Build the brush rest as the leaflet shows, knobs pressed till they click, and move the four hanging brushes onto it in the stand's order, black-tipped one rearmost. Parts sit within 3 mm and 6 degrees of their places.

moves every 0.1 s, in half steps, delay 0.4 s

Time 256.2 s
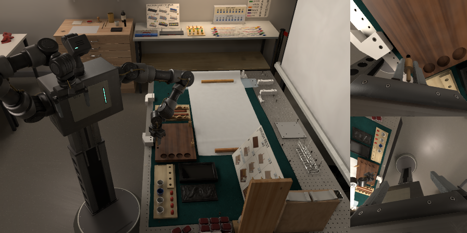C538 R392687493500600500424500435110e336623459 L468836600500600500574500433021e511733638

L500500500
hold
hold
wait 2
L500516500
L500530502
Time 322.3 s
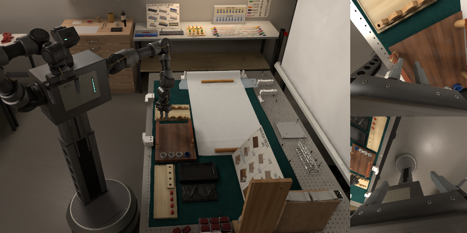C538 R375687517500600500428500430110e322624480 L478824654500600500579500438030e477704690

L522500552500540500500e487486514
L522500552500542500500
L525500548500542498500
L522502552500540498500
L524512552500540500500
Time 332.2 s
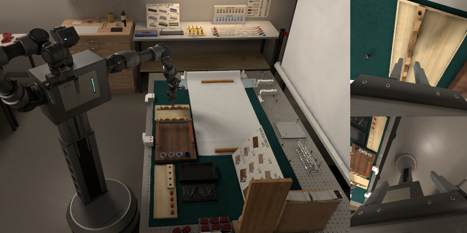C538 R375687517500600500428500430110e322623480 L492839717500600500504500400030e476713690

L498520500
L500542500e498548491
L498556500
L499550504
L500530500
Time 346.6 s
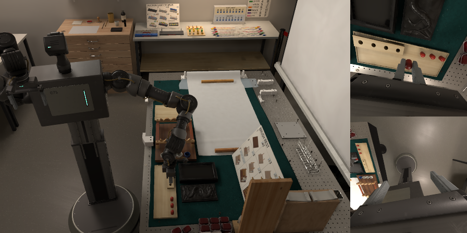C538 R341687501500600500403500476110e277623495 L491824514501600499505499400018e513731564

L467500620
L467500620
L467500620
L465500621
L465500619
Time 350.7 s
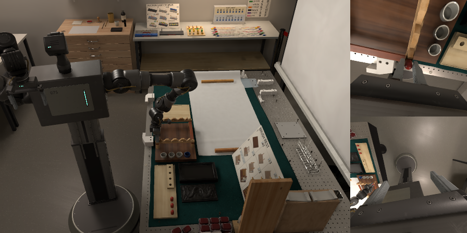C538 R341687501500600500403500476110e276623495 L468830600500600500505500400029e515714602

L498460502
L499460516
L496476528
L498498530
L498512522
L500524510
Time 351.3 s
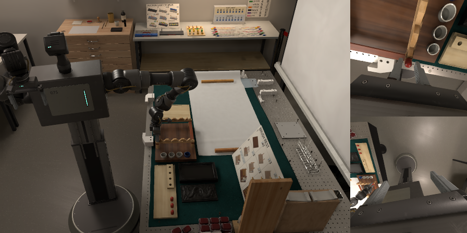C538 R342687501500600500403500476110e277623495 L468826600500600500505500400031e516711602

L502524502
L500520500
L500518500
L502506500
L502496500
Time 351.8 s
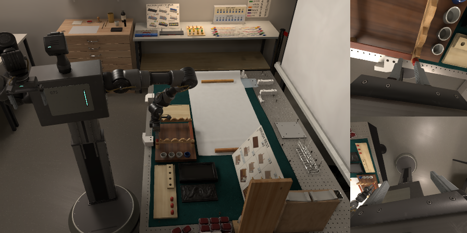C538 R341687501500600500403500476110e276623495 L468825605500600500505500400031e515711603

L502494500
L500494500
hold
L496496499
hold
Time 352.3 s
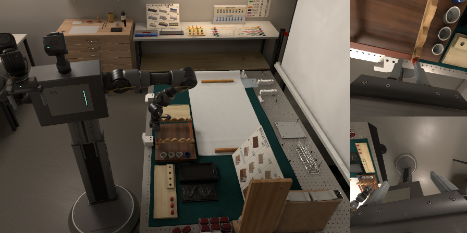C538 R341687501500600500403500476110e276624495 L468825605500600499505499400031e515711603

hold
hold
L502502500
hold
hold
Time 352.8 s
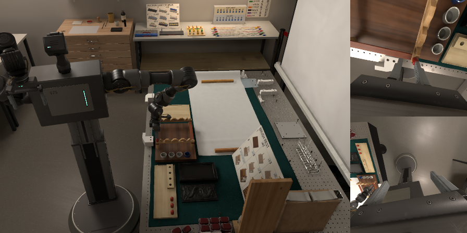C538 R341687501500600500403500476110e276623496 L467824605500600500505500400031e515710603

hold
hold
L502500502
L504492493
L507480477
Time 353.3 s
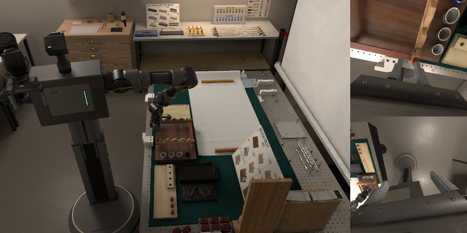C538 R341687501500600500403500476110e276623496 L468824605500600500505500400031e515710603

L511476447
L517482418
L524490393
L528496383
L532498382
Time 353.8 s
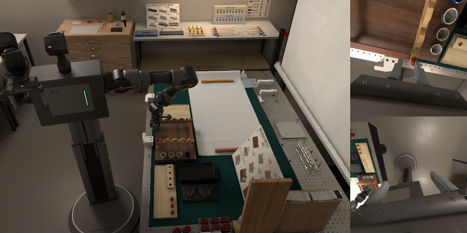C538 R342687501500600500403500476110e277623495 L468823604500600500505500400031e516708602

L532500382
L532500384
L530500384
L528500383
L529500381
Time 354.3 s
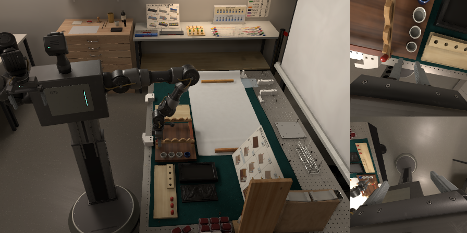C538 R341687501500600500403500476110e277623496 L474820579500600499505499400031e517704598

L528500383
L528500385
L528500383e491548423
L529500381
L529500381
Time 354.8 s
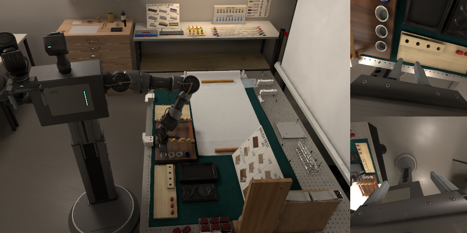C538 R341687501500600500403500476110e277623496 L481820551500600499505499400031e517717589

L526502383500500500500e486524411
L527512391e486510409
L525526401e481514414
L520554422e473534431
L513582446e470546449
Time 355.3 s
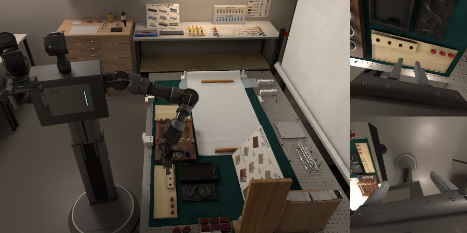C538 R342687501500600500403500476110e276623496 L488820522500600500505500400031e515729571

L508592469
L505580487
L503554496
L500526502
L500508502
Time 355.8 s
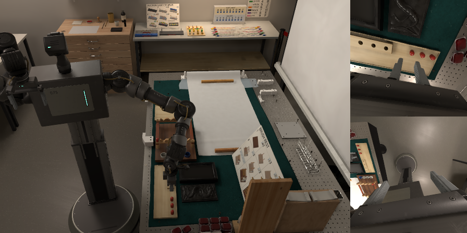C538 R341687501500600500403500476110e276623496 L493829500499600501505501400031e510735553

hold
L500500502
hold
hold
hold
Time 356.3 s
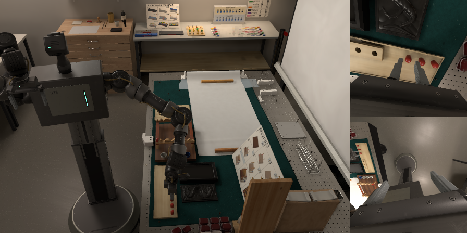C538 R342687501500600500403500476110e276623496 L494841498500600500505500400031e506741550

hold
hold
L498498500
hold
hold
L498500500
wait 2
L500520500
L500538500
L498546500
L498538498
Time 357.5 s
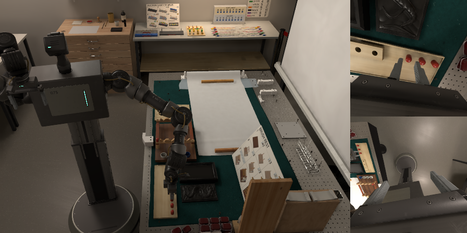C538 R342687501500600500403500476110e277624496 L494841498500600500505500400031e506741550

L500524500
L500510500
hold
hold
L500500500500500500469
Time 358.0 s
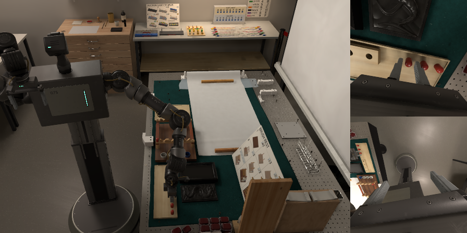C538 R342687501500600500403500476110e276624496 L493848498500600500505500400031e504745548

hold
hold
hold
hold
hold
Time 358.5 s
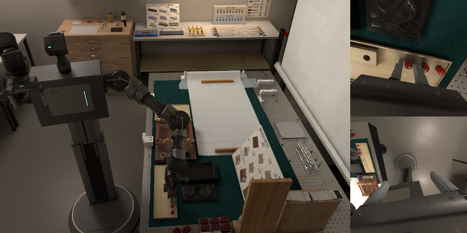C538 R341687501500600500403500476110e277624496 L493850498500600500505500400021e503746548

L500472500
L500444500
L500412500
L499400504
L505400515
L509416535
L518442563
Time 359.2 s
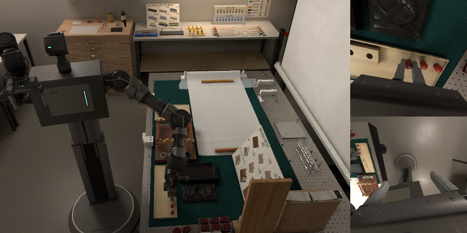C538 R342687501500600500403500476110e277623496 L494845498500600500505500400018e505743549

L527464585
L533484605
L534494611
L536500614
L534500611
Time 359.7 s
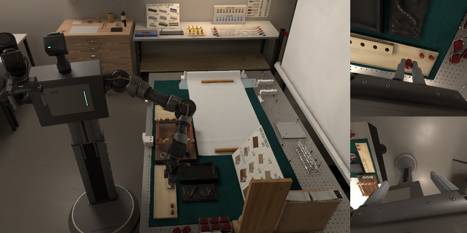C538 R341687501500600500403500476110e277624496 L495824504500600500505500400018e512732557

L534500611
L536500614
L536500614
L536500612
L536498612
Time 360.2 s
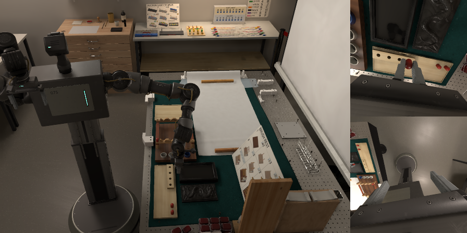C538 R342687501500600500403500476110e276624496 L504822530500600500505500400018e517720580

L534498611
L536500614
L536500614
L536500612
L535500609
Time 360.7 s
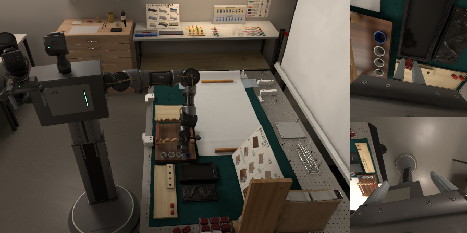C538 R342687501500600500403500476110e276624496 L512822557500600500505500400018e517705596

L535500609
L533498605
L527498587
L520500563
L512500533
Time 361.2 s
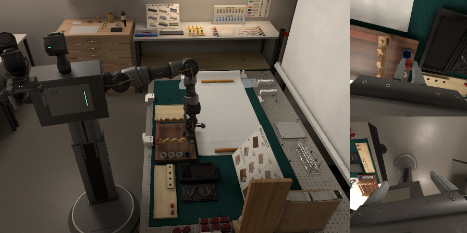C538 R341687501500600500403500476110e276624496 L521822584500600500505500400018e516693602

L503500513
hold
hold
hold
hold
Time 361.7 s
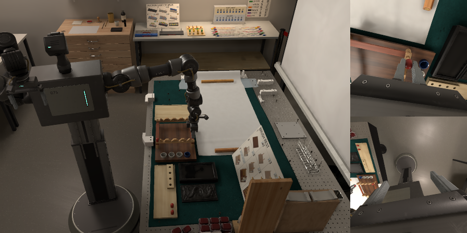C538 R342687501500600500403500476110e276624496 L527822603500600500505500400018e515690603

hold
L498516498
L498530498
L498532498
L500524500
L500520500
L498516500
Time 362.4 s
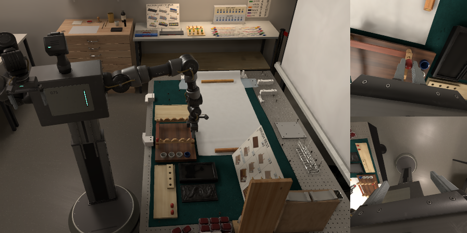C538 R341687501500600500403500476110e277623496 L527823603500600500505500400018e515691603

L498510500
hold
hold
hold
L500502500500500500513
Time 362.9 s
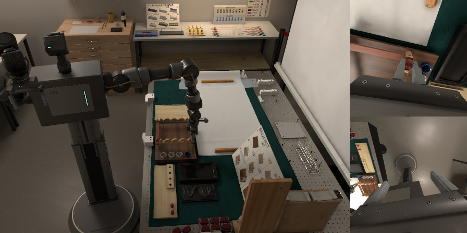C538 R342687501500600500403500476110e277624496 L527829603500600500505500400018e516697602

hold
hold
hold
hold
hold
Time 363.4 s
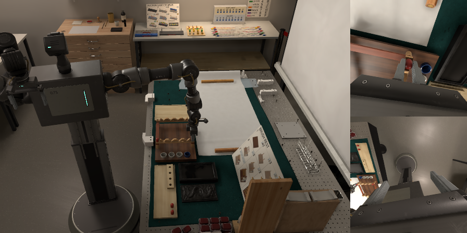C538 R341687501500600500403500476110e276624496 L527830603500600500505500400018e516698602

L500476500
L500456502
L499456514
L497476526
L498498528
L500512520
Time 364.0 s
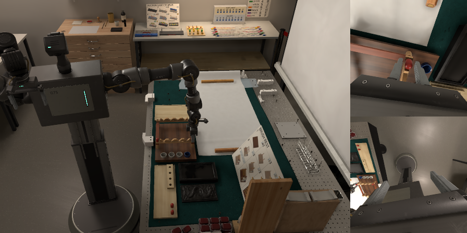C538 R342687501500600500403500476110e276624496 L527829603500600500505500400031e516697602

L500524512
L501524504
L500518500
L500516500
L500504502
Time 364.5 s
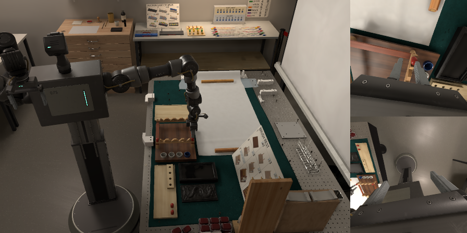C538 R341687501500600500403500476110e277624496 L526824607500600500505500400031e515692603

L502492502
L502490500
hold
hold
hold
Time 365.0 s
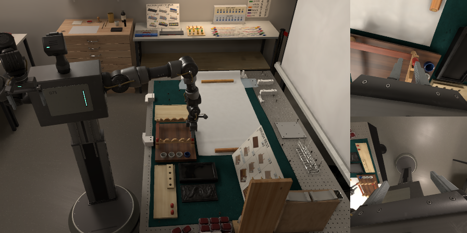C538 R341687501501600500403501476110e276624496 L526825608501600499505499400032e515694603

hold
L497488485e496486509
L491478463
L482476429
L471484402
